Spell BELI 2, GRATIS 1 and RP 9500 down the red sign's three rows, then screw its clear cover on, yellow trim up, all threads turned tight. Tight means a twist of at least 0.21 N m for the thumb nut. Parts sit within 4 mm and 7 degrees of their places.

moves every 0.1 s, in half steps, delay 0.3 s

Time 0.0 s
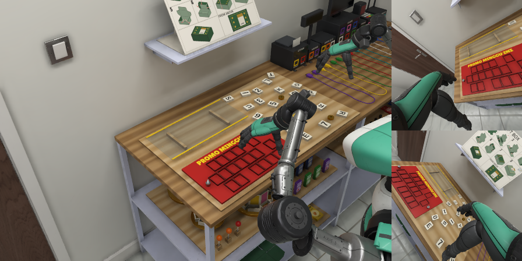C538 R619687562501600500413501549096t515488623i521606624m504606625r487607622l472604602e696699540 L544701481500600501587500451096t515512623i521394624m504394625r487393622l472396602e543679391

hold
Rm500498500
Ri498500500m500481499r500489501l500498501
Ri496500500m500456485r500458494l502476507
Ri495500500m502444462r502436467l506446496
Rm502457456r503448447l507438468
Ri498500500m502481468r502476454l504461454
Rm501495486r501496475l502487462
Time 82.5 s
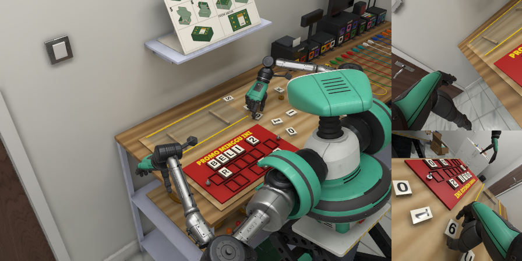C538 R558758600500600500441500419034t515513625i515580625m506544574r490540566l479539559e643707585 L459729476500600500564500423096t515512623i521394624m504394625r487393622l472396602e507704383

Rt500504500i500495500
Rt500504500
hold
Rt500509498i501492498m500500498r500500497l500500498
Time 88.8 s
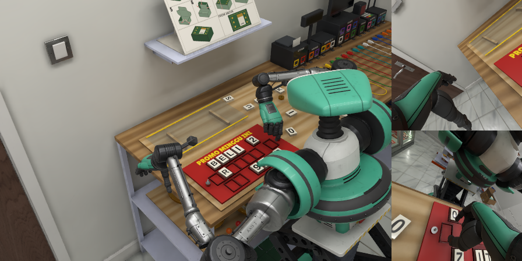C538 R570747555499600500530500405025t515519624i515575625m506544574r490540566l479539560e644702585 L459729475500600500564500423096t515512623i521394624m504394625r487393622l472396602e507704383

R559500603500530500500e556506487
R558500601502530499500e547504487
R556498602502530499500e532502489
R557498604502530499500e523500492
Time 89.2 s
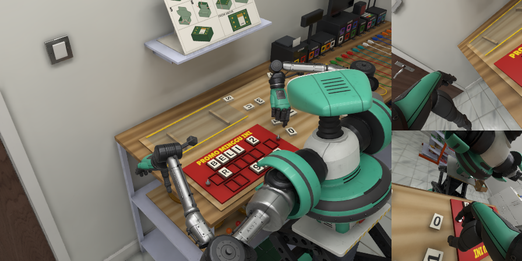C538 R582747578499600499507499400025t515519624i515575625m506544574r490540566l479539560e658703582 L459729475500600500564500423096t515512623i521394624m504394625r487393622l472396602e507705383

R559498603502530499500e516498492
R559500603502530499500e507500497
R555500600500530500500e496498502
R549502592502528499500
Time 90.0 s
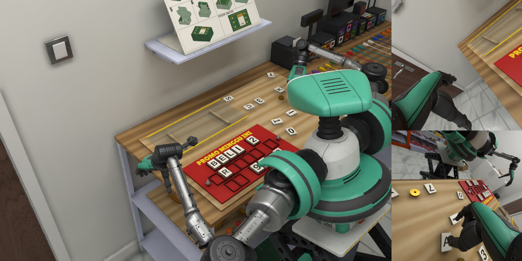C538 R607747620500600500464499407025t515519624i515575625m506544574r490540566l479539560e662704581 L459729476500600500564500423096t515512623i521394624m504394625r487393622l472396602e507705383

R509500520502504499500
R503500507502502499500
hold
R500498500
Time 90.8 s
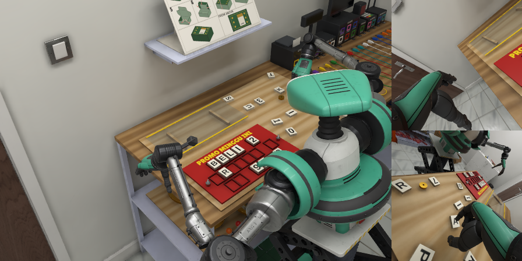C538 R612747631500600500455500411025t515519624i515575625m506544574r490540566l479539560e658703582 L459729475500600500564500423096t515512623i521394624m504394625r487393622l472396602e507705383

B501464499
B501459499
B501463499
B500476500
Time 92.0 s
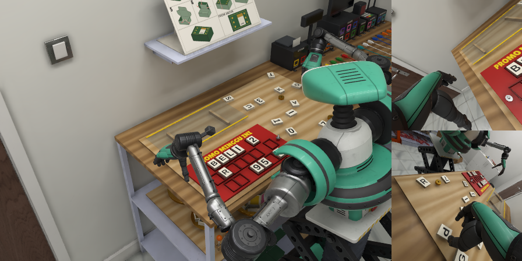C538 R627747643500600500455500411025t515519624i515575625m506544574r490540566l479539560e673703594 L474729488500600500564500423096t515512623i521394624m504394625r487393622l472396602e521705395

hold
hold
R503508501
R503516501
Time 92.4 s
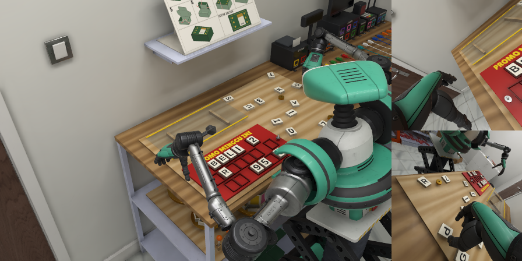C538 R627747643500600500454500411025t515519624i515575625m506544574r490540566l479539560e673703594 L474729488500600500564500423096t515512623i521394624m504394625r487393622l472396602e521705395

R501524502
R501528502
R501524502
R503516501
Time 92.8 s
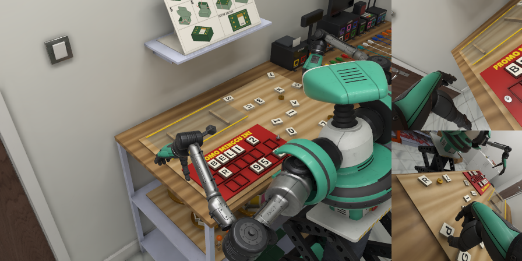C538 R627750643500600500454500411025t515519624i515575625m506544574r490540566l479539560e673705594 L474729488500600500564500423096t515512623i521394624m504394625r487393622l472396602e521705395

hold
R500502500
hold
hold
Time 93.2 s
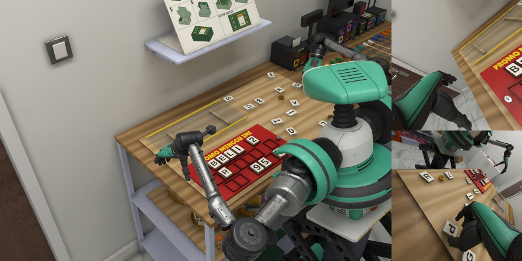C538 R627754643500600500455500411025t515519624i515575625m506544574r490540566l479539560e673706594 L474729488500600500564500423096t515512623i521394624m504394625r487393622l472396602e521705395

hold
R500506500
R497514499500498500500
R497522499
R498522501t500503500i500498500
R501516502t500505500i500496500
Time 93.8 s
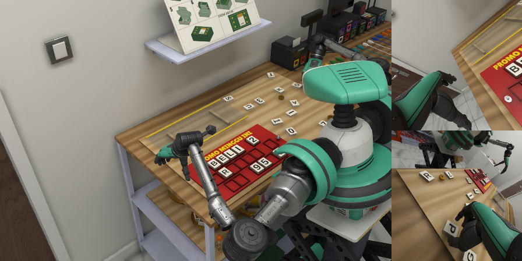C538 R627756643500600500455500411025t515519624i515575625m506544574r490540566l479539560e673706594 L474729488500600500564500423096t515512623i521394624m504394625r487393622l472396602e521705395

R502510499t500505500i500496500
Rt500505500i500496500
R500500500t500504500i500496500
Rt500504500i500496500
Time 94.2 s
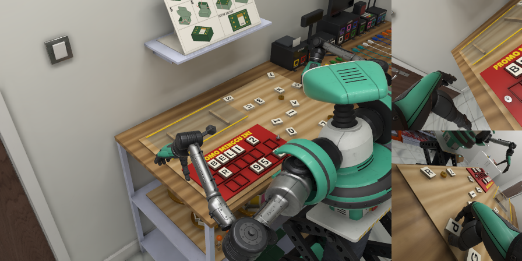C538 R627759643500600500455500411020t515523624i515572625m506543574r490540566l479539560e672708594 L474729488500600500564500423096t515512623i521394624m504394625r487393622l472396602e521705395

Rt500501500i500498500
Rt500505499i500495499l500500499
R500492500t501511497i501490497m500500497r500500497l501500497
R499482498t501515496i502486496
R497466493m500500497r500500497
R491454485498502501500m500500497r500500497l501500497
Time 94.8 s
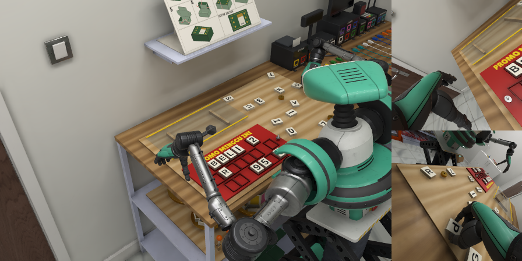C538 R627759643500600500455500411016t515525625i515569625m506543574r490540566l478539559e672708594 L474729488500600500564500423096t515512623i521394624m504394625r487393622l472396602e521705395

R476450463498504501500m500500497r500500497
R460456442500504500500m500500497r500500497e534484488
R447472419500506500500m500500497r500500497l500500498
R436486406498508501500
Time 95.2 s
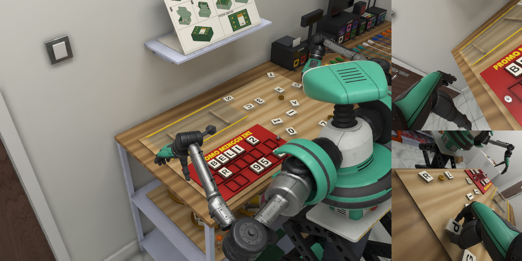C538 R625752641500600500454500411014t515526624i516568625m506544570r490540562l479539556e675706593 L474729488500600500564500423096t515512623i521394624m504394625r487393622l472396602e521705395

R433496399498510501500m500500497r500501498l500501498
R430500398498510501500
R429500396498508501500
R429500396498508501500m500501498r499501499l500501499e504494498
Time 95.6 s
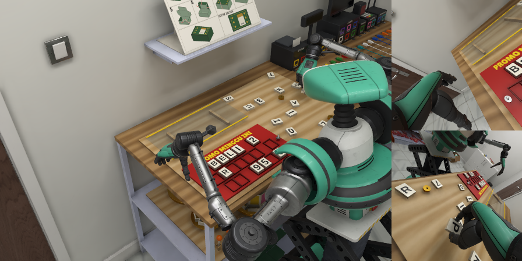C538 R613747624500600500450500413014t515527624i516568625m506544566r491539559l479539553e683705590 L474729488500600500564500423096t515512623i521394624m504394625r487393622l472396602e521704395

R430500398498510501500
R430500398498510501500
R430500398498508501500r500501499l500501499
R430500398498508501500
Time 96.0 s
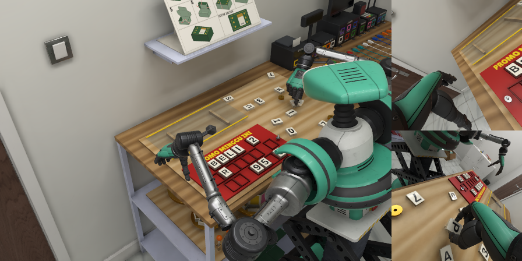C538 R599747602501600501445501417015t515527624i516568625m506544564r490541557l479540552e684704590 L474729488500600500564500423096t515512623i521394624m504394625r487393622l472396602e521704395

R430500398499508503500e463490515
R429500396499510503500r500502499e450486517
R429500396498510501500e438486518
R429500396498508501500e429486518
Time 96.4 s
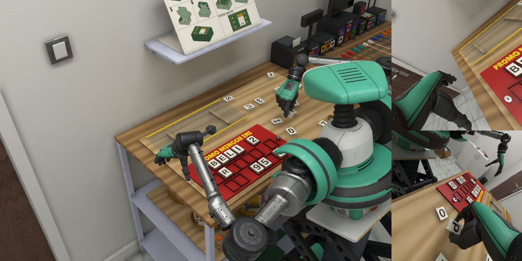C538 R584747580501600500440501420015t515527624i516568625m506545563r490542556l478542551e677703593 L474729488500600500564500423096t515512623i521394624m504394625r487393622l472396602e521705395

R430500398499508503500e423482514
R430500398501508502500
R429500396501510502500
R429498396499510503500
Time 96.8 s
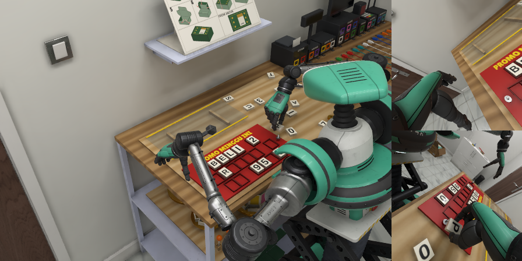C538 R569747558501600500435500424015t515527624i516568625m506545563r490543556l478542551e662700596 L474729488500600500564500423096t515512623i521394624m504394625r487393622l472396602e521705395

R429498396499508503500e391468485
R429500396498508501500
R428500397498510501500
R430500398499510503500
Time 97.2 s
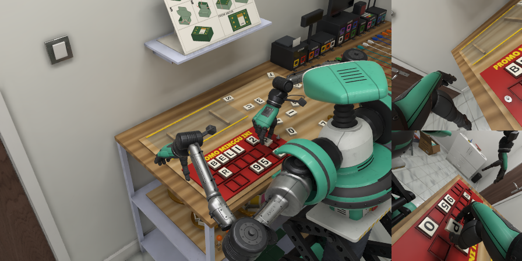C538 R555747536500600500430500429015t515527624i516568625m506545563r490543556l478542551e640695596 L474729488500600500564500423096t515512623i521394624m504394625r487393622l472396602e521705395

R437502408501508502500e403472448
R445506420501506502500e419478450
R457512436499506503500e438490458
R467518453499504503500e453496465
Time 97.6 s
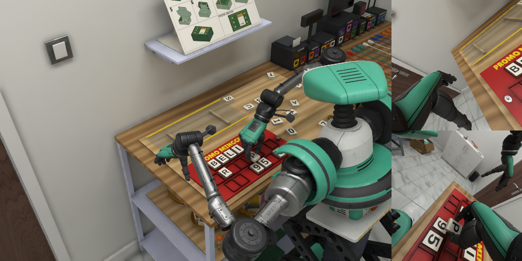C538 R541747515501600500425500433015t515527624i516568625m506545563r490543556l478542551e618689587 L474729488500600500564500423096t515512623i521394624m504394625r487393622l472396602e521705395

R478518473e470504479
R489516485e483504488
Re494504496
R499504498
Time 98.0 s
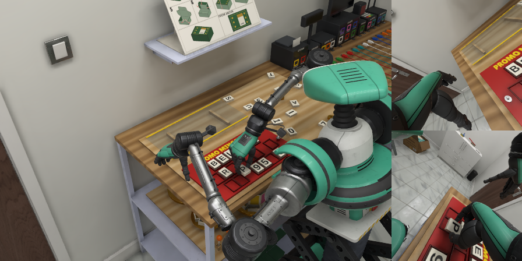C538 R532750503501600500423500436015t515527624i516568625m506545563r490543556l478542551e607688580 L474729488500600500564500423096t515512623i521394624m504394625r487393622l472396602e521705395

R500500500
hold
R500500500500502500500
hold
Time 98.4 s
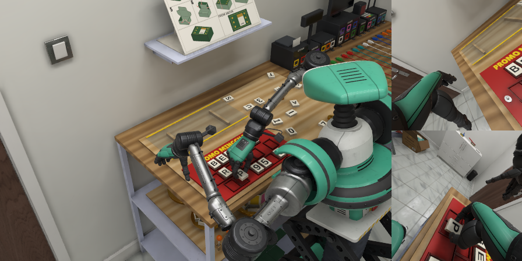C538 R531752501500600500423500436015t515527624i516568625m506545563r490543556l478542551e606688579 L474729488500600500564500423096t515512623i521394624m504394625r487393622l472396602e521705395

hold
R503504501
R504512500500498500500
R503518501
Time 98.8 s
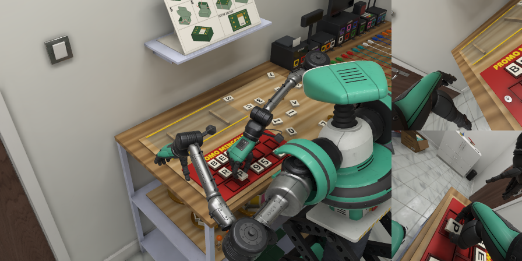C538 R531752501500600500423500437015t515527624i516568625m506545563r490543556l478542551e606688579 L474729488500600500564500423096t515512623i521394624m504394625r487393622l472396602e521705395

R501520502t502510498i501490498
R500514500t500503499i500497499
R500508500t500499500i500501500
hold
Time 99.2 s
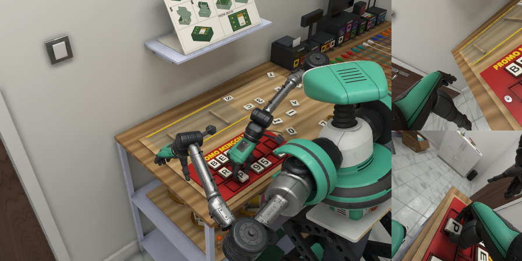C538 R532754502500600500423500436015t515527624i516568625m506545563r490543556l478542551e606690579 L474729488500600500564500423096t515512623i521394624m504394625r487393622l472396602e521705395

hold
R500500500t500501500i500502501
R502498499t500498500i500505501
Ri500505500
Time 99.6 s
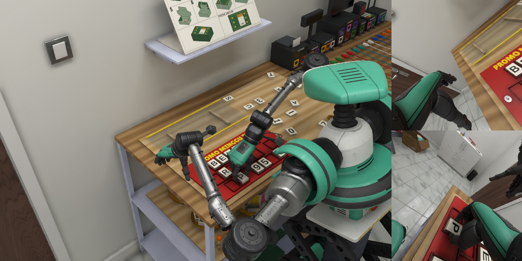C538 R532756502500600499423499436018t515524624i516569625m506545563r490543556l478542551e606690579 L474729488500600500564500423096t515512623i521394624m504394625r487393622l472396602e521705395

R500498500t500498500i500505500
Rt500497500i500501500m500499504r500498504l500499503
Rm500500506
Rm500500506r500498507l500498506
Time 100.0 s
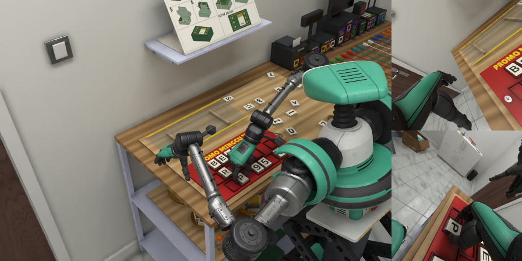C538 R532756501500600500423500436021t515523624i516573625m506545563r490543556l478542551e606690579 L474729488500600500564500423096t515512623i521394624m504394625r487393622l472396602e521705395

Rm500500506
R500498500i499500500m500499505l500500503
R500490500m500499504r500500502l501500502
R501482502r500500502
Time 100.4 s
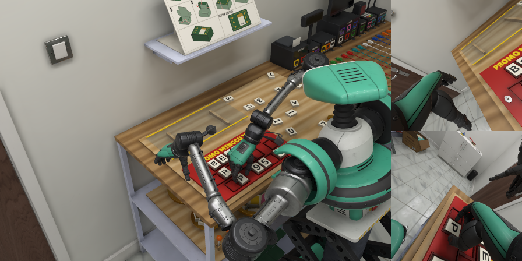C538 R532755502500600500423500436024t515520624i516574625m506544569r490541561l478540555e606690579 L474729488500600500564500423096t515512623i521394624m504394625r487393622l472396602e521705395

R500470515500506500500
R501464530500512500500t500499500i500501500r500500502l500500501e526476512
R500466557500522500500l500500501e538476520
R499476582500530500500e547480525
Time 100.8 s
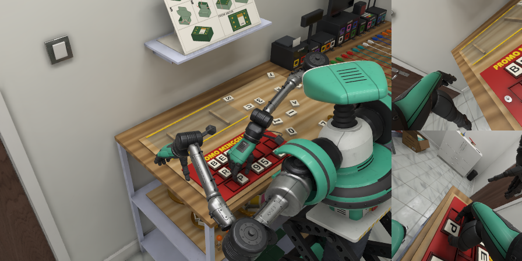C538 R532753502500600500423500436023t515520624i515574625m507543574r490541564l479539558e607689580 L474729488500600500564500423096t515512623i521394624m504394625r487393622l472396602e521705395

R498488605500538500500t500499500e556486529
R496494619500544500500e560488529
R498500623500546500500e556492525
R498500623500546500500e551494520
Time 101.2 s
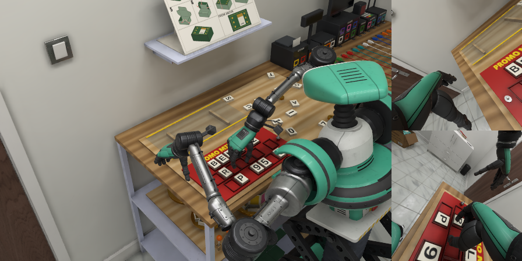C538 R531747516500600500413500451024t515519624i515575625m506543574r490541566l479539559e617684585 L474729488500600500564500423096t515512623i521394624m504394625r487393622l472396602e522704395

R496498623502546499500e543496515
R496498623502546499500e540500514
R498498623500546500500e534500511
R498500624500544500500e528498507
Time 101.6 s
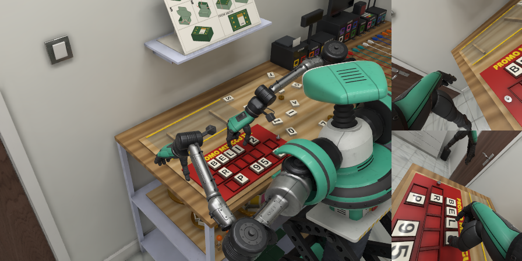C538 R530747543500600499401500484025t515519624i515575625m506543574r490541566l479539559e629683590 L474729488500600500564500423096t515512623i521394624m504394625r487393622l472396602e521705395

R497498625502544499500
R498500623502546499500
R497500621500546500500
R497498621500546500500e497502499
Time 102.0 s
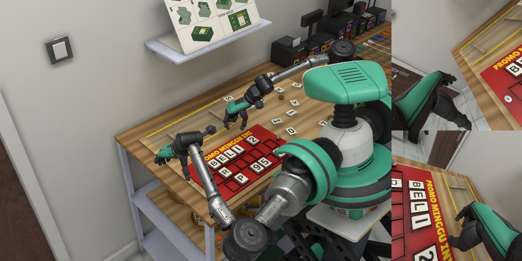C538 R530747569500600499401500517025t515519624i515575625m506543574r490541566l479539559e635684592 L474729488500600500564500423096t515512623i521394624m504394625r487393622l472396602e521705395

R496498623502546499500e489498496
R496498623503546501500e480504494
R495498622503546501500e473506495
R497500621502544499500
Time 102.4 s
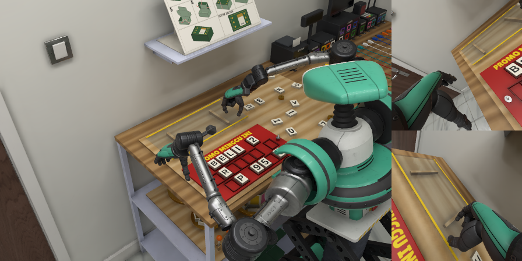C538 R529747596500600499413501550025t515519624i515575625m506543574r490541566l479539559e635685592 L474729488500600500564500423096t515512623i521394624m504394625r487393622l472396602e521705395

R497508607500540500500
R497512592501536502500
R497520570503526501500
R499526549502518499500
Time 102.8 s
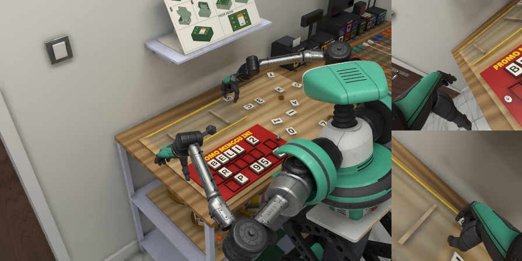C538 R528747622501600499434501575025t515519624i515575625m506543574r490541566l479539559e628688591 L474729488500600500564500423096t515512623i521394624m504394625r487393622l472396602e521705395

R497524528502510499500
R499518512
R499508503501502502500
R500504500
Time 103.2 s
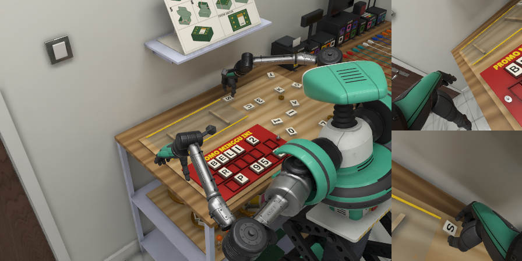C538 R528752636500600500449501586025t515519624i515575625m506543574r490541566l479539559e622692590 L474729488500600500564500423096t515512623i521394624m504394625r487393622l472396602e521705395

hold
hold
hold
R502504499
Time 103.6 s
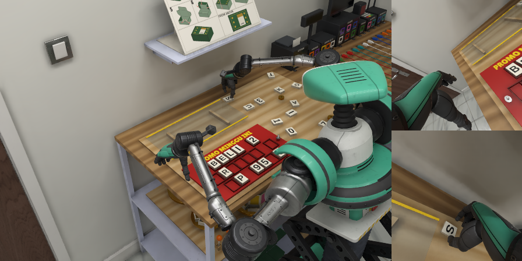C538 R528753637500600500450500587025t515519624i515575625m506543574r490541566l479539559e622693590 L474729488500600500564500423096t515512623i521394624m504394625r487393622l472396602e521705395

R501510497
R501518497500498500500
R499522498e497502499
R500522500
R500516500t500503500i500497500
